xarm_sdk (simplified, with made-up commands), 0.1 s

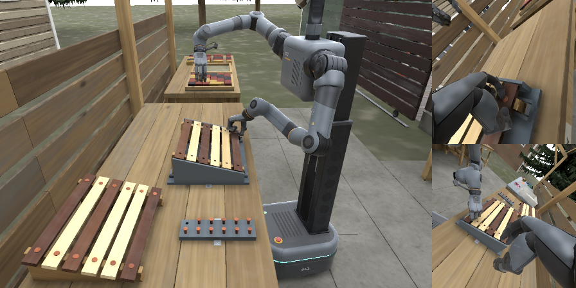R 498 -299 291, 1 1 -100, 16 99 1, 43, tips 17 17 124, 26 77 125, 6 76 125, -15 77 121. L 372 -69 49, 19 0 -98, -64 76 -12, 9, tips 17 -27 107, 25 -62 104, 6 -43 74, -13 -40 67. Base. Camera 692 1239 702, -15 -87 -47, -99 17 -1
right.set_servo_cartesian([498.3, -299.3, 290.8, 179.6, 0.3, 170.8])
right.set_gripper_position(378)
right.move_thumb(16.7, 17.3, 123.8)
right.move_index(26.2, 76.6, 124.6)
right.move_middle(5.6, 76.4, 124.5)
right.move_ring(-15.2, 76.5, 121.2)
left.set_servo_cartesian([371.6, -69.0, 48.9, -172.8, 8.4, -139.1])
left.set_gripper_position(76)
left.move_thumb(17.3, -27.5, 107.5)
left.move_index(25.4, -61.7, 104.5)
left.move_middle(5.6, -43.4, 74.4)
left.move_ring(-13.1, -40.4, 66.7)
base.move(0.0, 0.0, 0.0)

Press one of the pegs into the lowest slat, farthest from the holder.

right.set_servo_cartesian([500.0, -299.3, 290.3, 179.6, 0.2, 170.8])
right.move_thumb(16.7, 17.4, 123.8)
right.move_index(26.2, 76.8, 124.6)
right.move_ring(-14.9, 76.1, 121.1)
left.set_servo_cartesian([371.5, -65.4, 37.1, -174.1, 8.7, -139.2])
left.set_gripper_position(106)
left.move_thumb(17.3, -27.1, 107.4)
left.move_index(25.4, -68.2, 112.0)
left.move_middle(5.6, -43.4, 74.5)
left.move_ring(-13.1, -40.4, 66.8)
